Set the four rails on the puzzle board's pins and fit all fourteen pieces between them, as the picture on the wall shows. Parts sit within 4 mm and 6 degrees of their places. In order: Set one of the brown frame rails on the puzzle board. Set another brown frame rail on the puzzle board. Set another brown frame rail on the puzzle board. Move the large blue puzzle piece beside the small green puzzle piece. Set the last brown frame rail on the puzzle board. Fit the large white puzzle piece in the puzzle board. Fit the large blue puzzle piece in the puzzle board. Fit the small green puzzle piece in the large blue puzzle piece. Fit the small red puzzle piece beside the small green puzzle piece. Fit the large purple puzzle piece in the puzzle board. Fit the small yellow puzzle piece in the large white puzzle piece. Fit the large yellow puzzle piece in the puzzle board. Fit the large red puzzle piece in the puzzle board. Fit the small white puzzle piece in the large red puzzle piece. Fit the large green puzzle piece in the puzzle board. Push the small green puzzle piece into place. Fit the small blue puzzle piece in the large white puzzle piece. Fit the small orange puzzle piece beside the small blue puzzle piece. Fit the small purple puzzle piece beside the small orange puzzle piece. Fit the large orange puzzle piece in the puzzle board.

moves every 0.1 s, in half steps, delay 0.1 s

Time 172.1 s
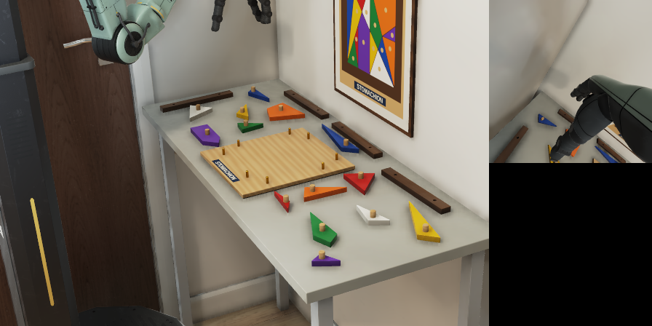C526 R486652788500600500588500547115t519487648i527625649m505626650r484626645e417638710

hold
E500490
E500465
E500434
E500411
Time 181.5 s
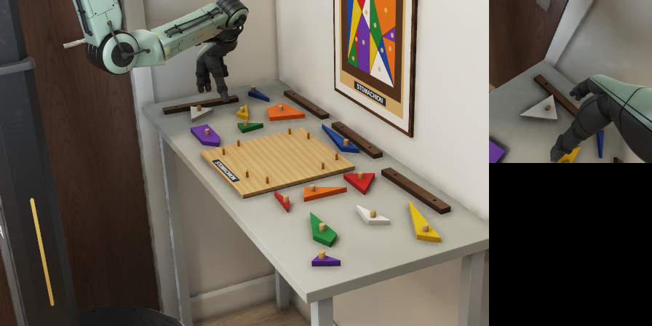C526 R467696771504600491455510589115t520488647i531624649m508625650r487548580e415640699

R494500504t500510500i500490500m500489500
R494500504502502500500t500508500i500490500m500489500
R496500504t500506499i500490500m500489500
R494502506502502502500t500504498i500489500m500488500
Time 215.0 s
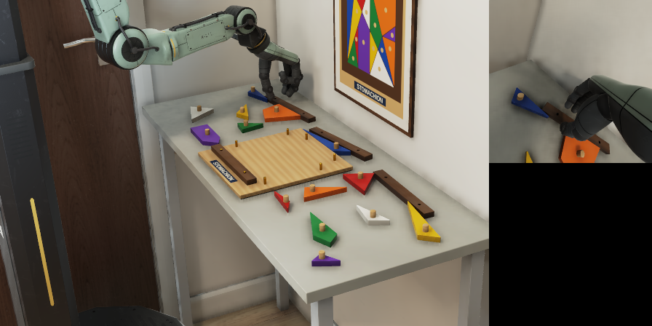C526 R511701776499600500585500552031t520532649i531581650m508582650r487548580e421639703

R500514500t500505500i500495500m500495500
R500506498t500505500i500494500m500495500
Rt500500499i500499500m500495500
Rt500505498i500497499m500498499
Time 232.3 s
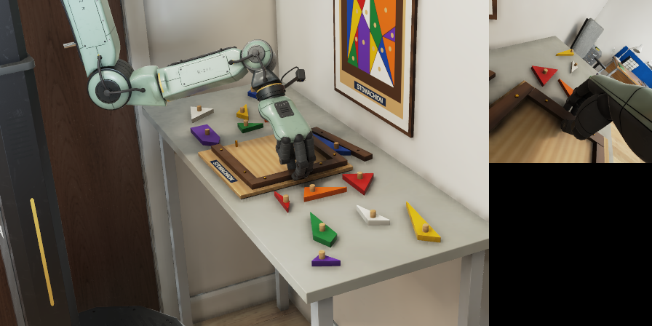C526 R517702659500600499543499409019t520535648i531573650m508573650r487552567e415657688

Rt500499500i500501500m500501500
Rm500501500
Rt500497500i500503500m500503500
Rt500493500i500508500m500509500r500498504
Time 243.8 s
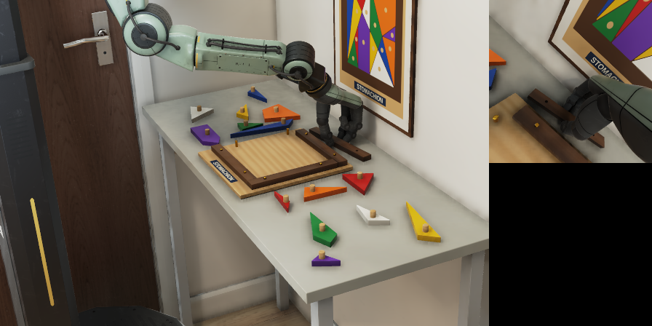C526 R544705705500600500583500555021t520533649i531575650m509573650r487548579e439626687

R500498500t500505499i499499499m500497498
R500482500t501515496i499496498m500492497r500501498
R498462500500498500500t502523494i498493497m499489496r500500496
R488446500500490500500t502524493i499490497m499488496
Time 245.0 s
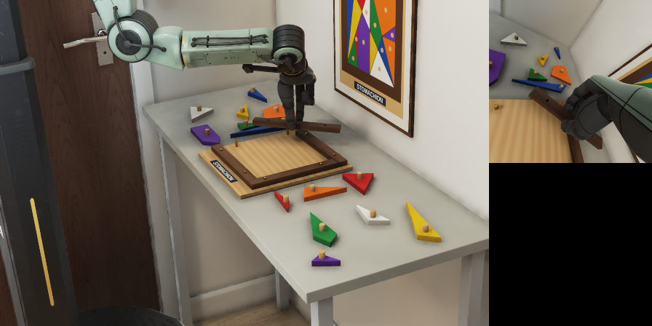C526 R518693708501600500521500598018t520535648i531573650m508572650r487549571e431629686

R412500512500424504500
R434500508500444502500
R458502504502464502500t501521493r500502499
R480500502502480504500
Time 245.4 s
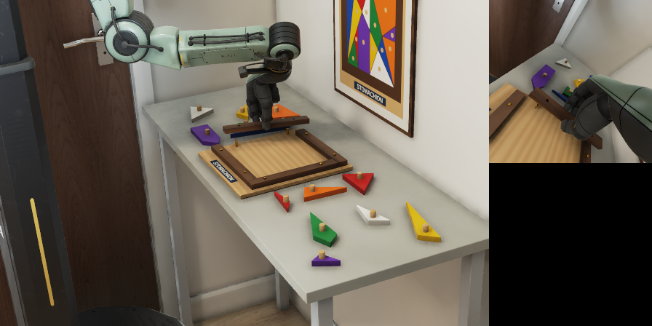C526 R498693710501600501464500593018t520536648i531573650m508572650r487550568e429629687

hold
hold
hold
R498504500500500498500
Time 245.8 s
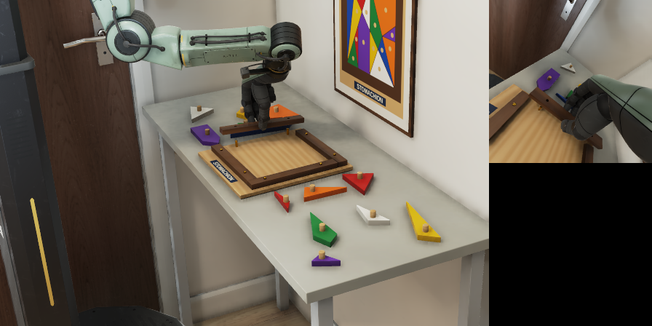C526 R497693710499600501459498591018t520535648i531573650m508572650r487552567e429629687

R498508498500498496500
R498510496500496496500
R500512498502496496500
R500512498502496496500
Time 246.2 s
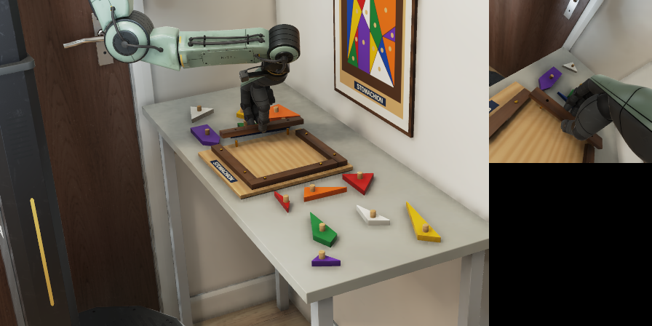C526 R497695710501600501458499591018t520535648i531573650m508572650r487552567e428629687

R498510498502496496500
R496510500502498496500
R496508502
R498508504
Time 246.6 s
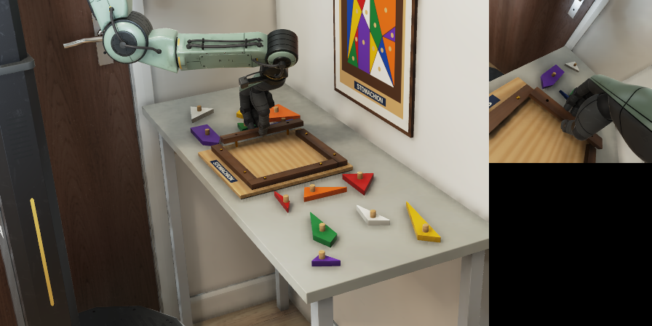C526 R496698710504600503455499589018t520535648i531573650m508572650r487552567e428629687

R500510504
R500510504
R500508500t501521494m499487494
R500508498
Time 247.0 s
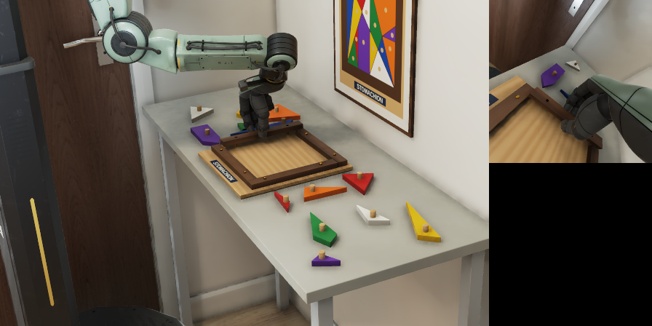C526 R496700710504600503455499589018t520535648i531573650m508572650r487552567e427630687

R500510500
R500510500
R500510500
R500508500
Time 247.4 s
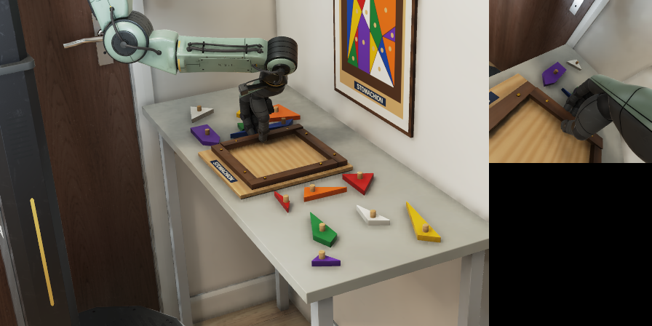C526 R496702710504600503455499589018t520535648i531573650m507572650r487552567e428629687

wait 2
Rt500515496i499493498m500491496
R500498500t500505499i500498499m500497499
Rt500499500i500501500m500501500
hold
Ri500501500m500501500
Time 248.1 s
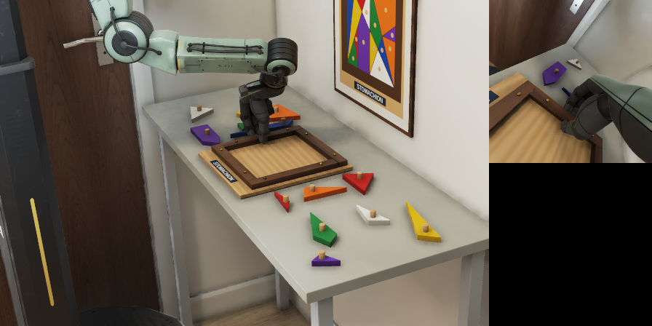C526 R496702710504600503455499589020t520534649i531574650m508573650r487552567e428629687

Rt500499500i500501500m500501500
Rt500497500i500504500m500503500
Rt500493500i500508500m500510500r500498504
Ri500508500r500498506
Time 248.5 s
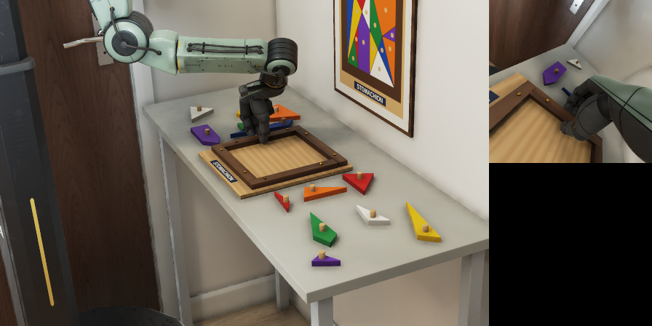C526 R496702710504600503455499589023t520532649i531575650m508574650r487552567e428629687

Rt500497500r500499506
Rt500501500r500499507
R500494500t500505500i500497500m500496500r500498507
R500478500t500507500i500495500m500494500
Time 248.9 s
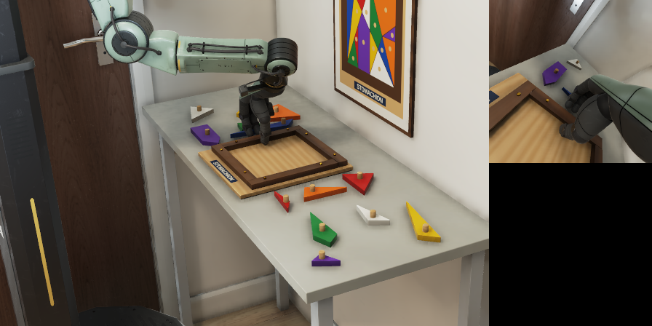C526 R496702710504600503455499589038t520527649i531584650m508584650r487550574e428629687

R500462502500502500500
R500456510500512500500t500505500i500496500m500496500
R500464524500528502500t500503499i500499500m500498499
R504482544502550502500t500499500
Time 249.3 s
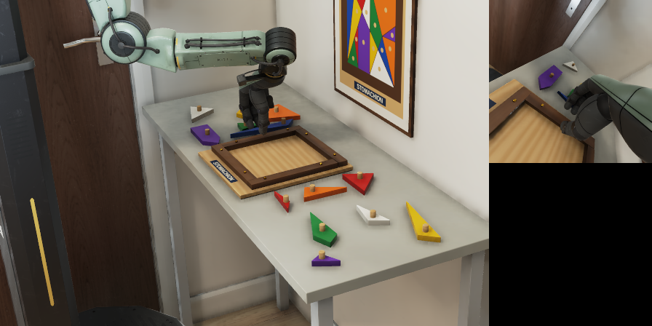C526 R496695711505600503459499591025t520534649i531578650m508578650r487548579e426630687

R504496560502566504500t500499500
R502500568502572502500t500504499i500497499m500498499r500500499
R500500568504572500500t501509498i499495499m500495499r500500497
R496500562504566500500t501511498i499494499m500495499r500500496
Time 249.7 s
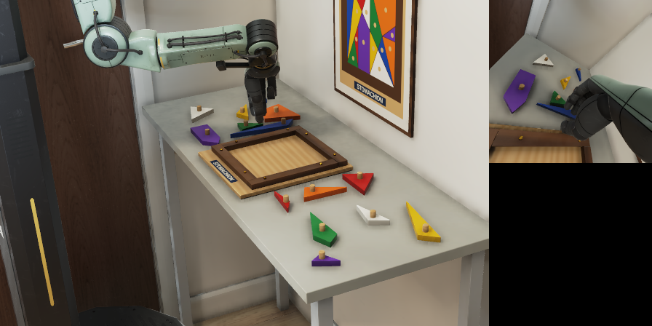C526 R497693723503600501504499600024t520534648i531578650m508577649r487548579e414632689

R494500556502560502500t499497501i500501501m501502501r500500501
R492500552502554500500t499494502r500500503
R488500548502548500500
R484502542502544500500
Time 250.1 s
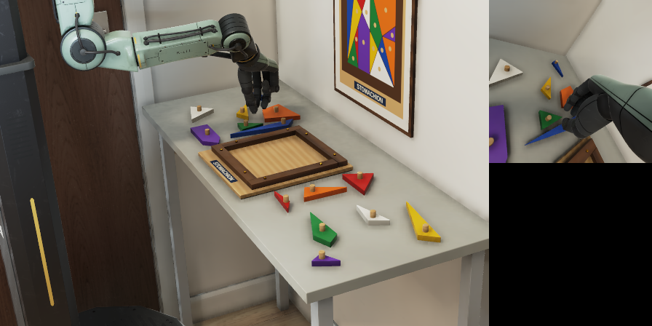C526 R496693736502600501548498587018t520538648i530575650m508575649r487548578e400633688

R480502538502540500500
R476500536502536500500
R474500534500534500500
R470500534500534500500
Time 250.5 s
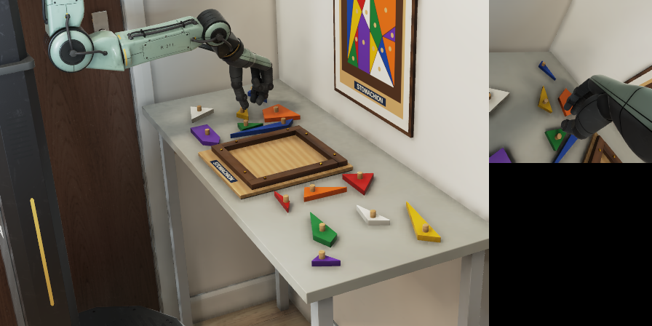C526 R492693744501600501571498571022t519536649i530576650m509577650r487548580e393632685

R466500534500532500500
R462500532502532500500
R452500530502532502500
R444500530500530502500
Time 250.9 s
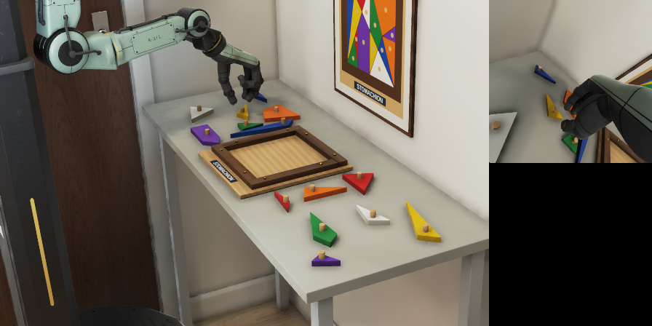C526 R484693752502600501588498548022t519536649i530576650m509577650r487548580e391632680

R438502528500528502500
R430506528500526502500
R428510526500522502500
R430514522500518502500
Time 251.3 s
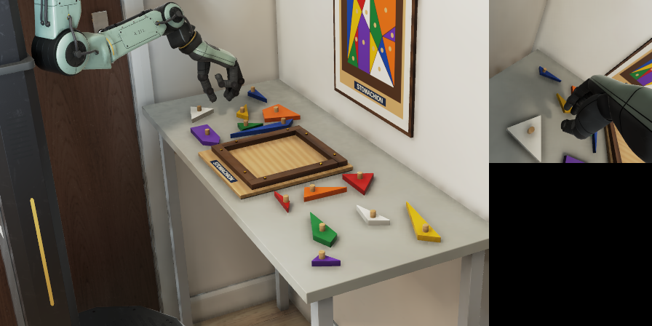C526 R472693757501600500595499530022t519536649i530576650m509577650r487548580e392631674

R444516516500512504500
R464514510500506504500
R482510506
hold
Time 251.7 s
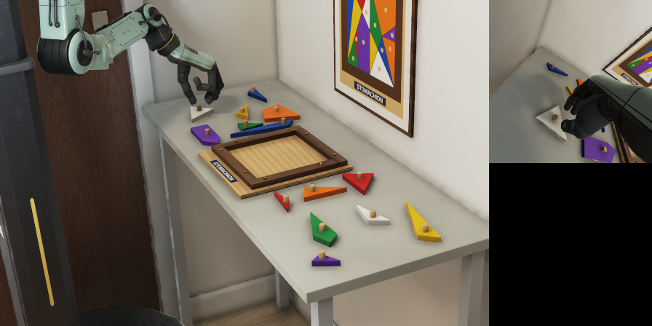C526 R457696762501600500598499518022t519536649i530576650m509577650r487548580e396631672

hold
R500500502t500502500i500499500
R496508516t500505500i500496500m500496500
R494516526500500502500t500506500i500494500m500495500
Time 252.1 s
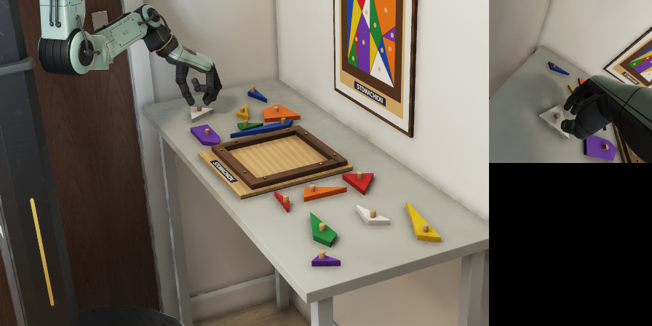C526 R457697762500600500598500518022t519536649i530576650m509577650r487548580e396631673

R496522520t500506500i500494500
R498526512t500505500i500494500m500495500
R500520504t500505500i500494500m500495500
R500510498t500505500i500494500m500495500
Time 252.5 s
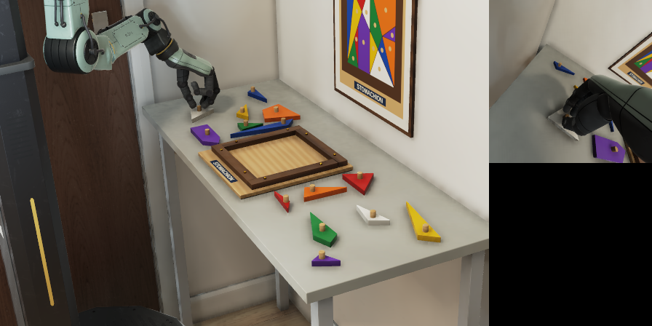C526 R456701766499600500598501518009t520543649i531570650m509572650r487548580e398632676

R500504498t500500499i500494500m500498500
Rt500503498i500498499m499499499r500500499
Rt500507497i499498498m499497498r500500497
Rt500509497r500500496
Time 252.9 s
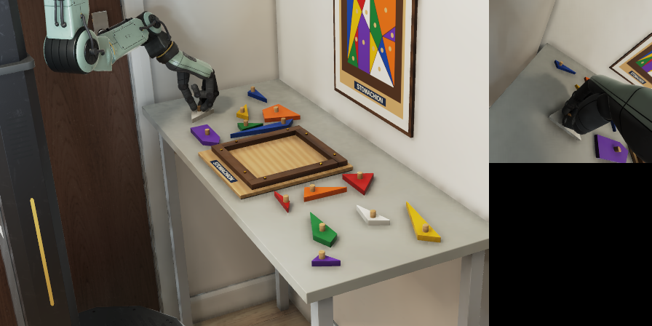C526 R456702766499600500598500518003t520544649i531564651m509568650r487548580e398632677

Rt500506499i500500499m500499500
Rr500500496
R500498500t500504499i500499500m500498499
R502482500t500504499i499498500r500500497
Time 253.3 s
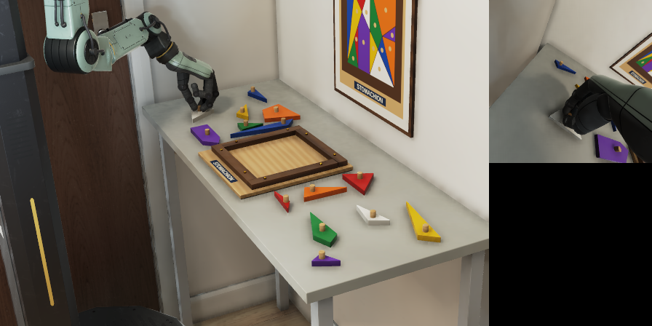C526 R455703766499600500598501518002t520546648i531565649m508569650r487548575e398632677

R504462498t500503499r500501497
R512448492m500497499
R526446486500498500500t500504499
R552464472r500501499
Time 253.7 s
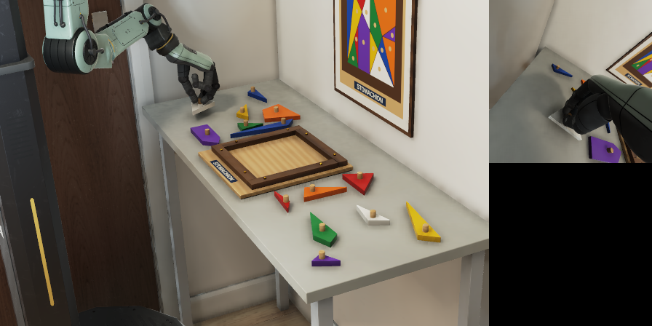C526 R457695766499600500598501518002t520546648i530565650m508569650r487549571e397632676

R574486458500496500500t500505499
R584496450500494498500t500506498i500498499m500496498r500501499
R584500448500496498500r500501498
R580500444500496498500t500506498
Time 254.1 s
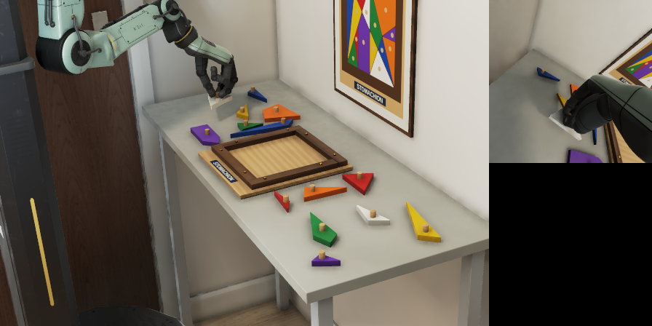C526 R469691759499600500598501521002t520546648i530565650m508569650r487550570e393632676

R578500440500494498500i499497499r500501498
R574500436500494496500
R570500430500496496500
R560500424500496498500
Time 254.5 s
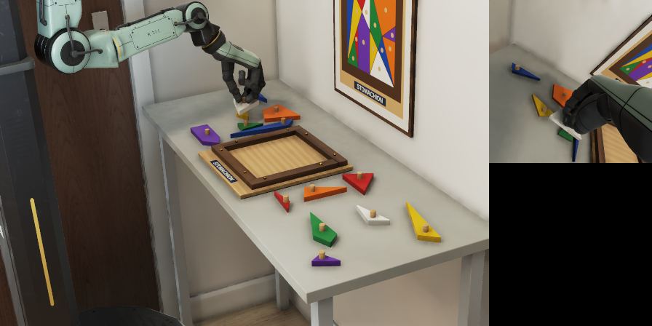C526 R487691746499600501597501525001t520546648i530565650m508568649r487551568e392632681

R550500420500494498500
R540500416500494498500
R528500412498496498500
R516500408498496498500
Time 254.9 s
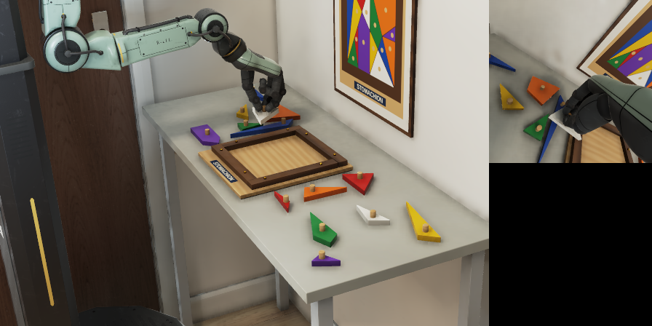C526 R501691727500600502596500529001t520546648i530565650m508568649r487552568e392632685

R508500406500494498500
R498500404500494498500
R490502402498496498500
R484502404498496500500
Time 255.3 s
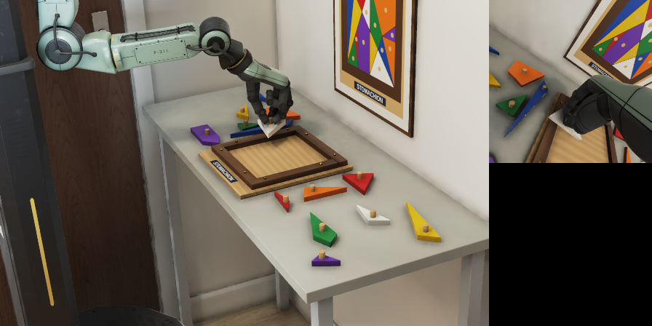C526 R503690709501600503594498533001t520546648i530565650m508568649r487552568e390632688

R478502404498494500500
R476502404
R474502404498496500500
R474504412498494500500
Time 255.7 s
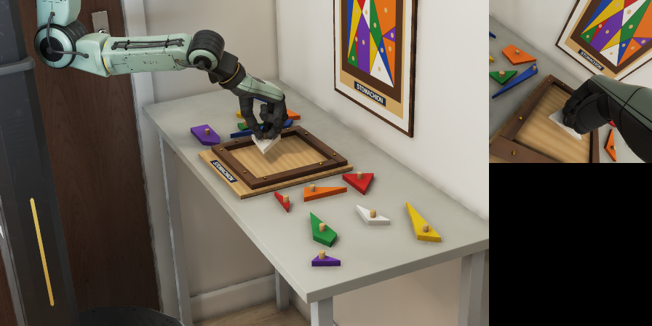C526 R499691684502600503593497536001t520546648i530565650m508568649r487552568e389632692

R478504436
R488502462
R496502484
Rt499504499i500499500
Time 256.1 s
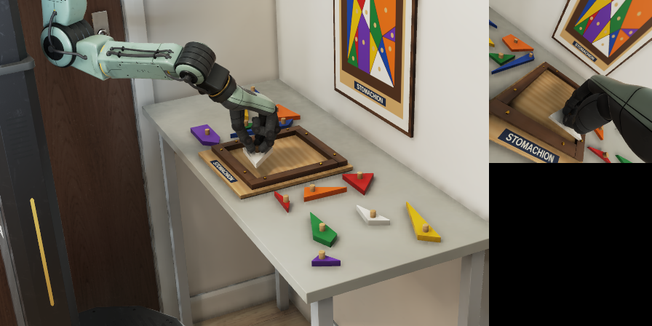C526 R494691669503600503592496539001t520546648i530565650m508568649r487552568e392632694

R500500500498500502500r500499501
Rr500499502
Rm500497499
R500500500500498500500
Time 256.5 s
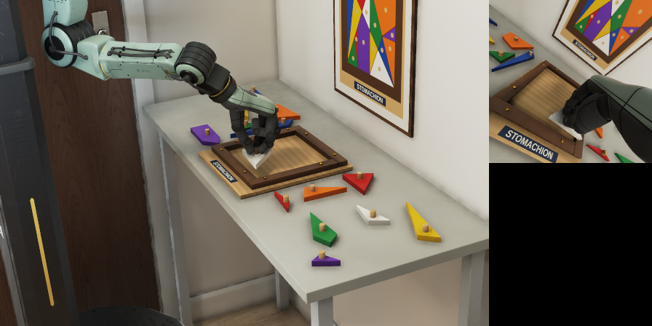C526 R494692669502600502592498539002t519546648i531565650m508568649r487551569e393632694

R498504500500490500500
R496510500498486500500
R498518500498490500500m500496498
R500522500
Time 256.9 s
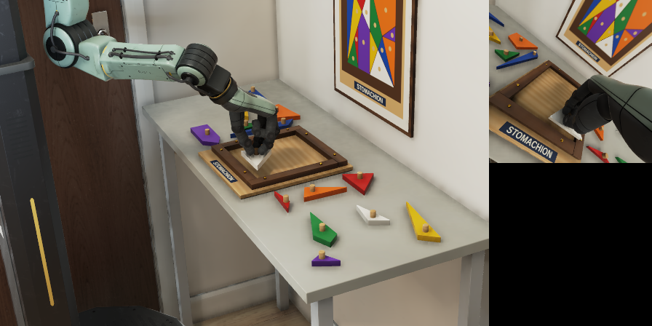C526 R494692669502600502590498543002t519546648i531565650m508569650r487551570e394632693

R500522500
R500520500t500505498
R500516500
R498512500
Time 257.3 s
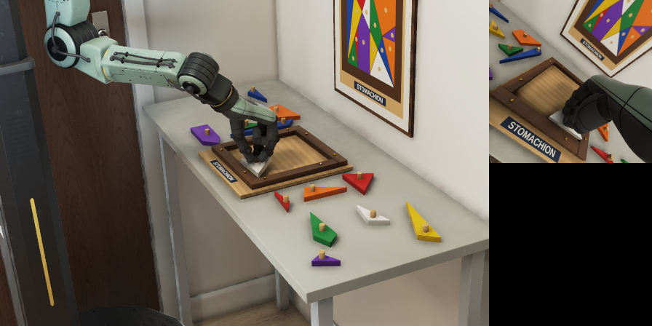C526 R494698669502600501589498546002t519546648i531565650m509568650r487551570e395632693

R496508498r500500499
R496504496
hold
Rt500506499i500498499r500501499
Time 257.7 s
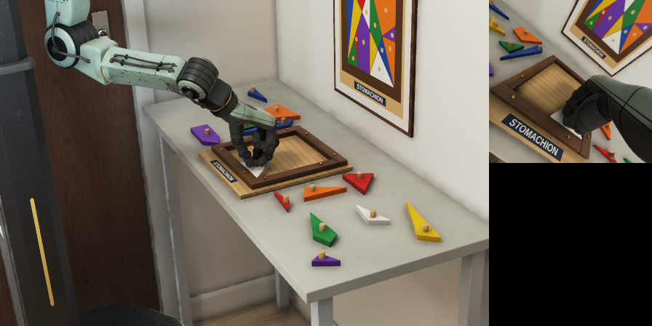C526 R493699668502600501589498546002t519546648i531565650m509568649r487551569e395632693

hold
Rm499496498
Rt500504499i499499500m500497499
Rt500501500i499500500m500499500
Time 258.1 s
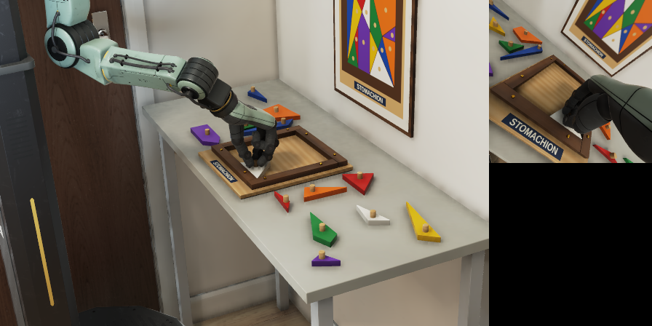C526 R493699668502600501589498546001t519546649i531564650m508568650r487551568e395632693

R498498500t500499500i500501500m501500500
Rm500501500
R500500500t500499500i500501500
Rt500499500i500501500m500501500
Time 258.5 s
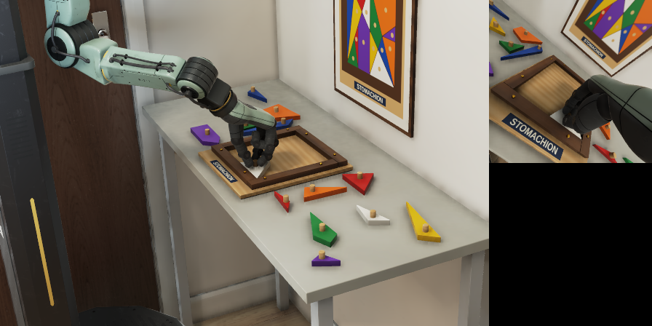C526 R493699668502600501589498546004t520545649i531565650m509569650r487552568e394632693

Rt500496500i500504500m500504500
Rt500492499i500511500m500508499r500498504
R500494500t500492500i500511500m500509500r500499506
R500476500i500507500m500504500r500499506
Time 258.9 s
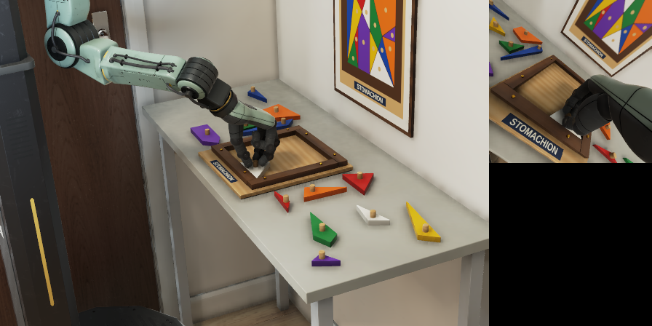C526 R493699668502600501589498546011t519541649i531570650m509573650r487551569e395632693

R500466504r500499506
R504472516m500498500r500498505
R512484536r500499504
R522494562500498502500
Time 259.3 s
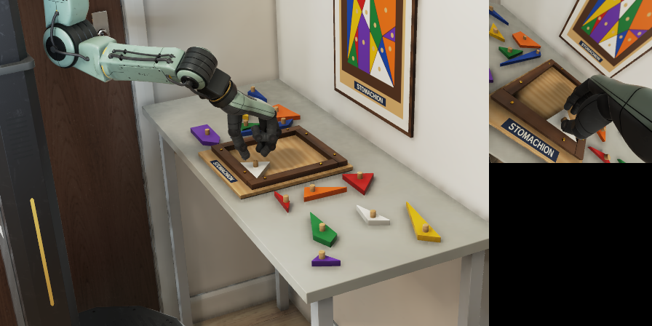C526 R494694669502600501589498546022t519536649i531577650m509578650r487549576e394632693

R528498584r500500501
R532498598500496500500r500500501
R534500604
R536500606502498498500
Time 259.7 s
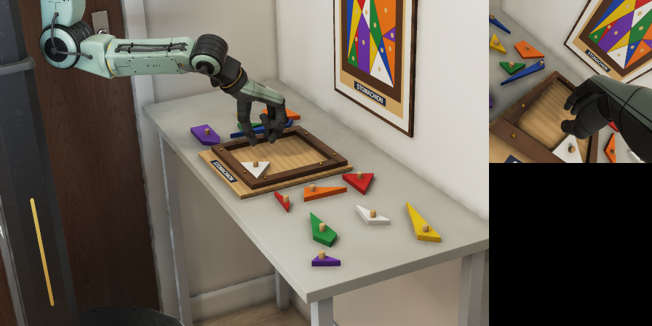C526 R498693684500600500588500547022t519535649i531577650m509577650r487549579e392632691

R536500606502498500500
R538502608502496500500
R538506608
R534512604502496500500
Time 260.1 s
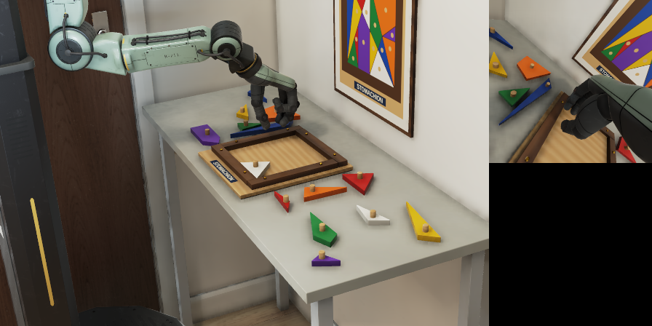C526 R507693711500600500587500549022t519535649i531577650m509577650r487549580e397633688

R530514592
R524512566
R514510540
R506506518
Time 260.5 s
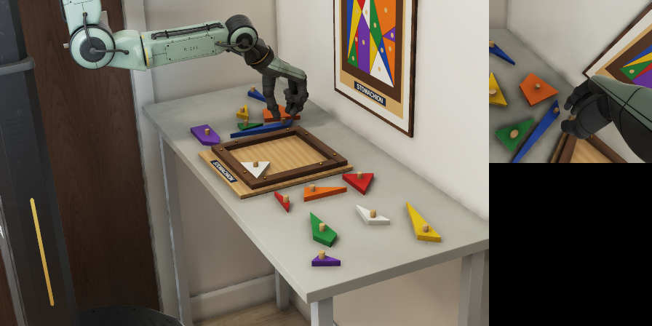C526 R513695729499600500586501551022t519535649i531577650m509577650r487549580e407633690

hold
R500500500
hold
R500502502t500502500i500499500m500498500
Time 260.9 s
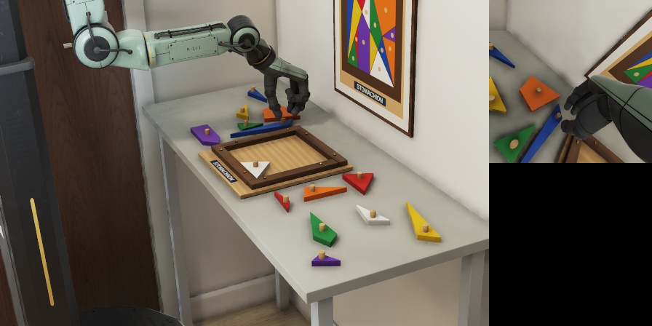C526 R514696733500600500586500551022t519535649i531577650m509577650r487549580e408633690

R494508512500498500500t500506500i500496500m500495500
R490516520
R490522516t500505500i500496500m500495500
R494526508t500505500i500496500m500495500
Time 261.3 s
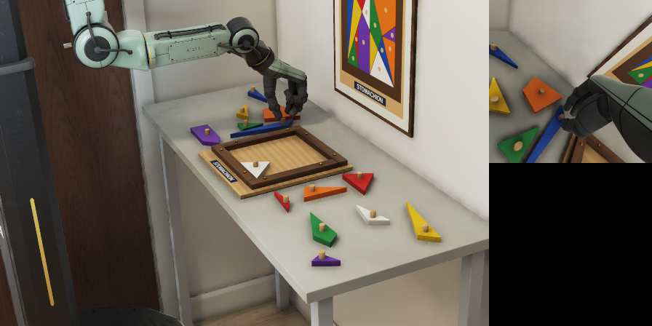C526 R513698735500600500586500552014t519540649i531574650m509573650r487549580e408633690

R498520504t500505500i500496500m500495500
R500512500t500505500i500495500m500495500
Rt500505500i500495500m500495500
Rt500500499i500495500m499500500
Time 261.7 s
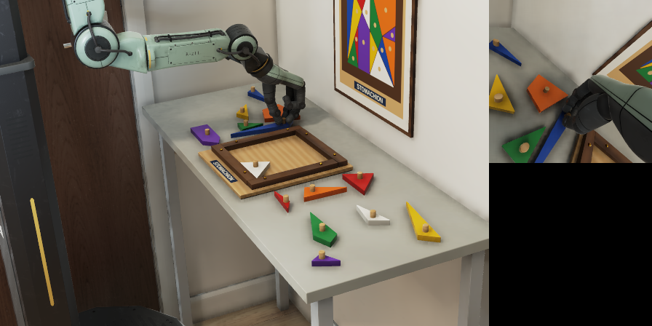C526 R512702736500600500586500552005t520544649i531569650m509567650r487549580e408633690

Rt500503499i499499500m499498499
R500504500498500500500t500507497i499498499m499497498r500500498
Rt501510497m500496498r500500496
Ri499497498
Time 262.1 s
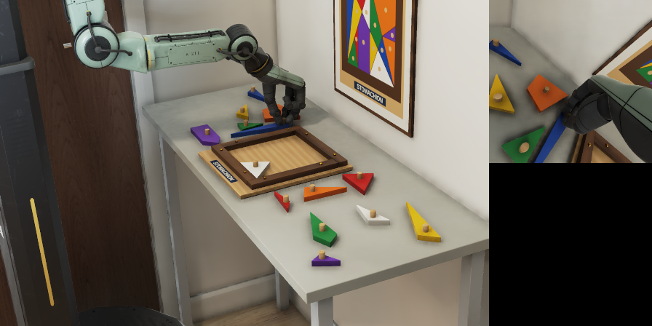C526 R512702736500600500586500552003t520544649i531567650m508566650r487549580e408633690

Rr500500496
Rr500500497
R500498500
R502482500t500507498i499496499r500501497
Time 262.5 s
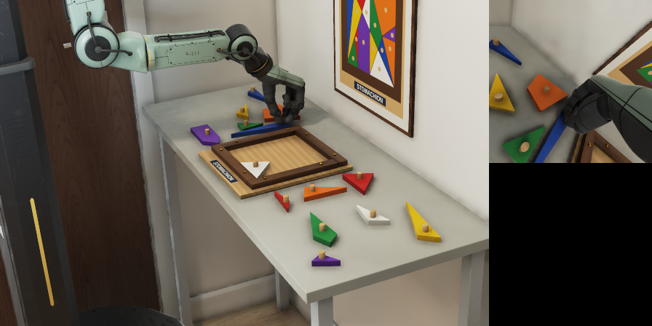C526 R512703736500600500586500552001t520547648i531568650m508565649r487549574e408633690

R502462498
R498450486r500501497
R498448468502502500500r500501497
R498464440502504500500
